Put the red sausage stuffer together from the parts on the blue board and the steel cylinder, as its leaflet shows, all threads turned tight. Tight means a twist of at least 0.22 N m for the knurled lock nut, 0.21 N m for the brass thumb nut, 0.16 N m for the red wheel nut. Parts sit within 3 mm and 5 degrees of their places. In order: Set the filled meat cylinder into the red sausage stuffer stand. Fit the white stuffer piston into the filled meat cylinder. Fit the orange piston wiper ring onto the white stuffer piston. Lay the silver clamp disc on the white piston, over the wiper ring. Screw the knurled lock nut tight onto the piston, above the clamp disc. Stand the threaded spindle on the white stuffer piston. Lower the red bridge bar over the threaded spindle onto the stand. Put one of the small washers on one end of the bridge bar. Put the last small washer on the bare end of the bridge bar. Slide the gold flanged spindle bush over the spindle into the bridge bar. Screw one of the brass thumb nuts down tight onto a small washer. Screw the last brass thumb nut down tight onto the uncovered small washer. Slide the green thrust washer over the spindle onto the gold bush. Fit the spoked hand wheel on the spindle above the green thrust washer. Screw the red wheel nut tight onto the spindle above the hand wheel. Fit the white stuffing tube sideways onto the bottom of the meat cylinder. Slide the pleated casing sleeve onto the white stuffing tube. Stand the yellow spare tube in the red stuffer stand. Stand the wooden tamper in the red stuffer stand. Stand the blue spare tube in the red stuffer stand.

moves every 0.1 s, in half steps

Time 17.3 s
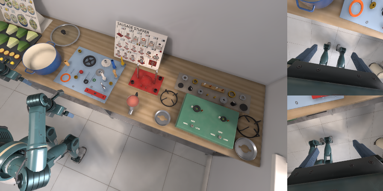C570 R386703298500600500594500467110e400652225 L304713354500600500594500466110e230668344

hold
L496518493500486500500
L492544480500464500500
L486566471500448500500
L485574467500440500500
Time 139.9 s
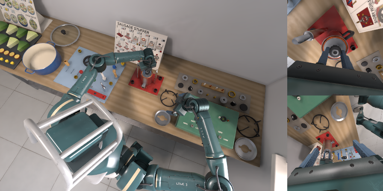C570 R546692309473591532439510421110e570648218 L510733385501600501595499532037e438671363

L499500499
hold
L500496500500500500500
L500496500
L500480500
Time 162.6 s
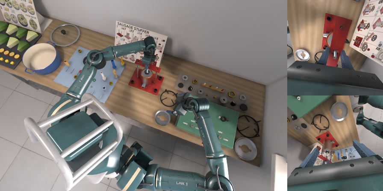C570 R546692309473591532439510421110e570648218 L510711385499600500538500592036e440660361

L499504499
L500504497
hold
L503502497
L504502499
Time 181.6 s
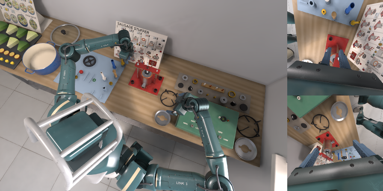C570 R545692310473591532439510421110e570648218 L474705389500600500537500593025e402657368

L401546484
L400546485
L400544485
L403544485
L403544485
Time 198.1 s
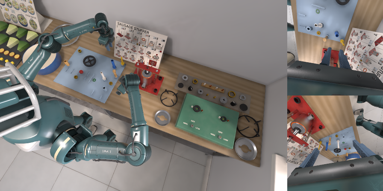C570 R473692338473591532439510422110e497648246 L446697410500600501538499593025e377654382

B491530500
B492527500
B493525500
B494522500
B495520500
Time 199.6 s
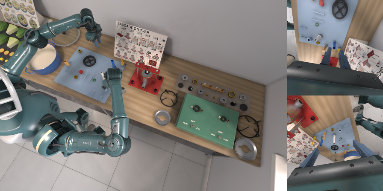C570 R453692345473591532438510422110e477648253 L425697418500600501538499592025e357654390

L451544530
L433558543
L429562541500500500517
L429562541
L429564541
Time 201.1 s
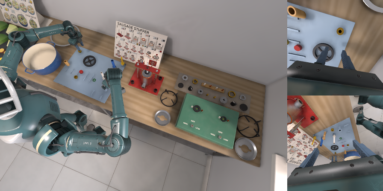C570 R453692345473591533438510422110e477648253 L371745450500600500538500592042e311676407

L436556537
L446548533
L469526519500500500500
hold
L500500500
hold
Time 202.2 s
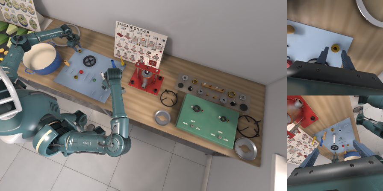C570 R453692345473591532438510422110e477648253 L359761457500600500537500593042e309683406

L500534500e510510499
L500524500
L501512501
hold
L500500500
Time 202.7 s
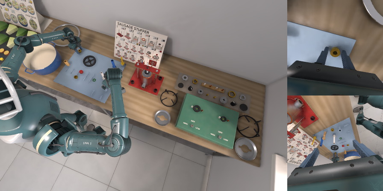C570 R453692345473591532438510422110e477648253 L359767457500600500537500593042e311685406

L500498500500500500460
L500498500500500500460
L500500500500500500461
hold
hold
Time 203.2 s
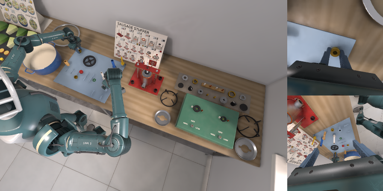C570 R453692345473591532438510422110e477648253 L359766457500600500537500593028e311685406

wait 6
L501502501
hold
hold
hold
L500480500
L503456497
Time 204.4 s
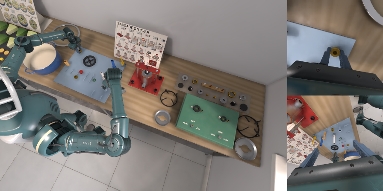C570 R453692345473591532438510422110e477648253 L359765458500600500537500593028e310685406

L519432488
L537422475
L552418467
L559422463
L562426460
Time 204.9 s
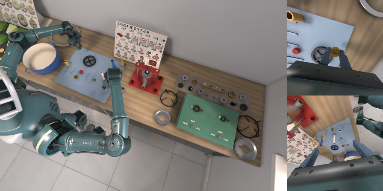C570 R453692345473591532438510422110e477648253 L369746451500600500537500593028e310676407

L563428459
L563428459
L564426460
L563428462
L563428459e550462494
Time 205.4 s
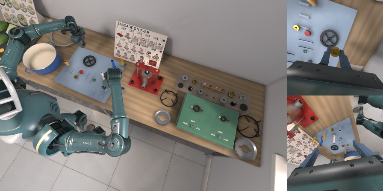C570 R453692345473591532438510422110e477648253 L384728442500600500537500593028e319667406

L564430457e551460490
L563430459
L563430459
L563428459
L563428459499500501500
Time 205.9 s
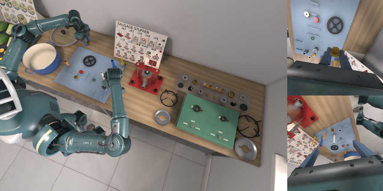C570 R453692345473591532438510422110e477648253 L403707429500600500537500593028e333658402

L563430459
L559438463
L549448470
L527468482
hold
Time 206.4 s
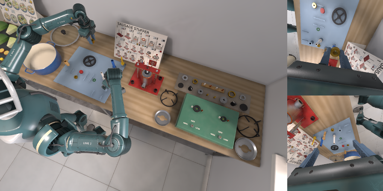C570 R453692345473591532438510422110e477648253 L416693421500600499537501593028e348651395

hold
hold
hold
B501498500
L500500500 B501495500
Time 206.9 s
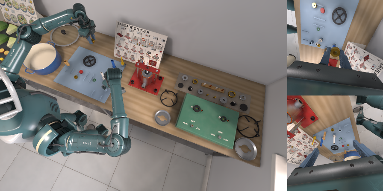C570 R453692345473591532438510422110e477648253 L417692421500600499537501593028e348651395

B502491500
B503488500
B505485500
B506481500
B506478500
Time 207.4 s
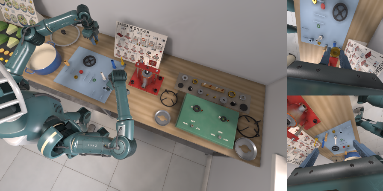C570 R460692343473591532438510422110e484648251 L423693418500600499537501593028e355651392

B507475500
B508473499
B509470499
B509468500
B510466500
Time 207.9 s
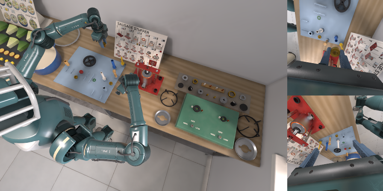C570 R473692338473591532438510422110e498648245 L436693413500600499537501593028e369651387

B510464500
B510463500
B511462500
B511461499
B512460499
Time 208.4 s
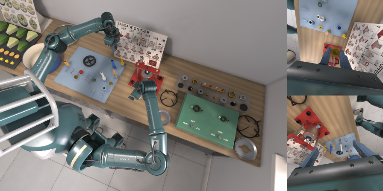C570 R494692329473591533438510422110e517648237 L457693405500600499537501593028e389651379

B512460500
B512460500
B511460500
B511461500
B510462500
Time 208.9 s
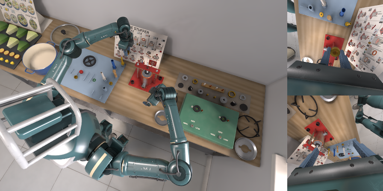C570 R515692321473591533438510422110e538648229 L478693397500600499537501593028e409651371

B510464500
B510465500
B510468499
B509470499
B508472500
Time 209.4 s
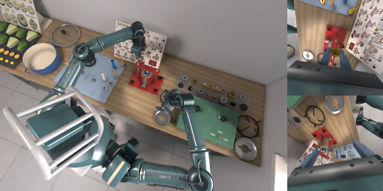C570 R532692314473591533438509422110e555648222 L496693390500600499538501593028e427651364

B507474500
B506477500
B506481500
B505484500
B504487500
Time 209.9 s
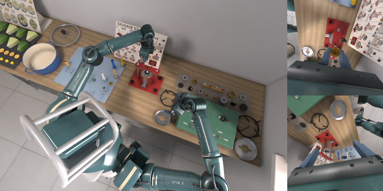C570 R544692310473591533438510422110e567648218 L507693386500600499537501593028e438651360

B502490500
B502494500
hold
hold
hold
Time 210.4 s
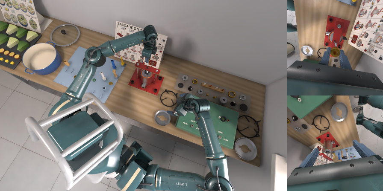C570 R546692309473591533438509422110e569648217 L510693385500600499537501593028e441651359

hold
hold
hold
hold
L501516501
L504530504503500500500
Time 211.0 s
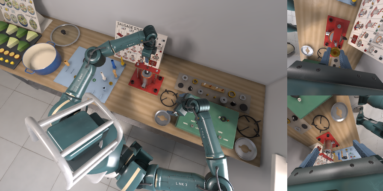C570 R546692309473591533438510422110e569648217 L510694385500600499537501593028e441652359

L503536506
L500532503
L500528500
L499522499499500499500
L497520500496500490500
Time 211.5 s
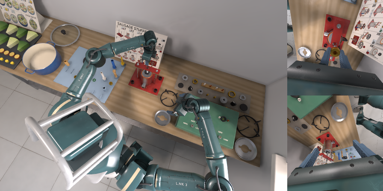C570 R546692309473591533438510422110e569648217 L510702385500600500538500593028e440655361

L494518503493500481500
L494514503493500481500
L496512501493500487500
L500510500
L501508499501500501500
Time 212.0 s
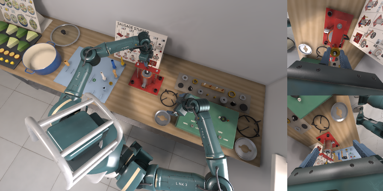C570 R546692309473591533438510422110e569648217 L509706386512599495537500593028e432659365

L504508499505500514500
L506508497509500524500
L506504497508500517500
L504500499504500507500
hold
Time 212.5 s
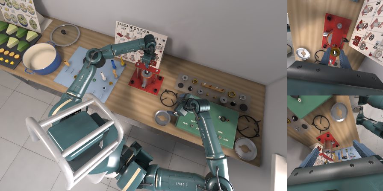C570 R546692309473591533438510422110e569648217 L510707385500600500537500593028e439658362

hold
L503516497
L504530496
L503532497
L500522500
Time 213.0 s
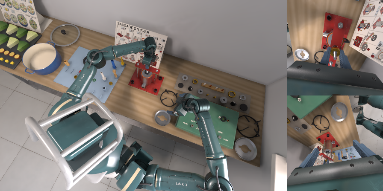C570 R546692309473591533438510422110e569648217 L511712385500600500537500593028e440660362

L500512500
L500506500
L497502500
L496502501
L496500501
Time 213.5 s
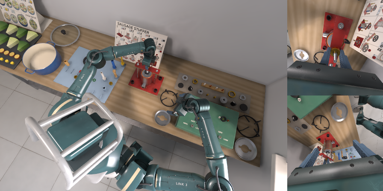C570 R546692309473591533438510422110e569648217 L510714385500600500538500593028e439661362

L496500501
L499502501
L503506500
hold
hold
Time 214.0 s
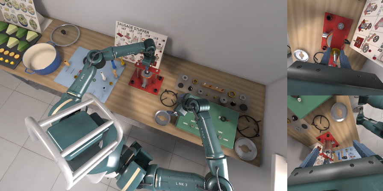C570 R546692309473591533438510422110e569648217 L510715385500600500538500593028e439662363

hold
L500504500
L500510500
hold
hold
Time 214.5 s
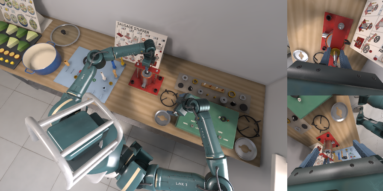C570 R546692309473591533438510422110e569648217 L510716385500600500537500593028e439662363

L500500500
hold
L500500500500500500512
hold
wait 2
L500498500
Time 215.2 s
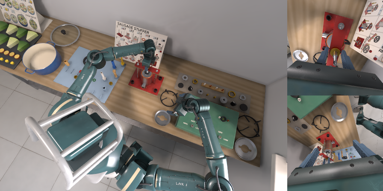C570 R546692309473591533438510422110e569648217 L510716385500600500537500593040e439662363

L500484500
L500466500
L500446500
L500432500
L500428497
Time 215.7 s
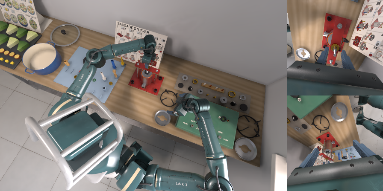C570 R546692309473591533438510422110e569648217 L510708385500600500537500593040e439658361

L500434497
L500460500
hold
hold
L500500500
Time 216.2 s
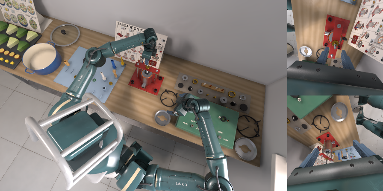C570 R546692309473591533438510422110e569648217 L510697385500600500537500593040e441653360

L496500499500496500500
L472506497500480500500
L445514495500460500500
L424532493500444500500
L415550490500436500500
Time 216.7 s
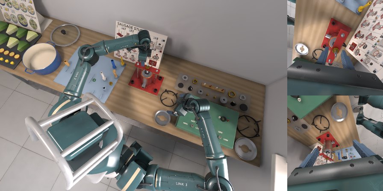C570 R546692309473591533438510422110e569648217 L500700384500600501513499599040e428654365

L414562489500434500500e399514525
L414564489500434500500
L414564489500434500500
L414566489499434499500
L415566490499436499500
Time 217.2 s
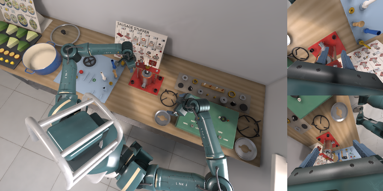C570 R546692309473591533438510422110e569648217 L477717381501600501454499589040e403659370

L415566490499436501500
L414566489499436501500
L415564490500436500500
L415566490500436500500
L418568490499436501500e430524479
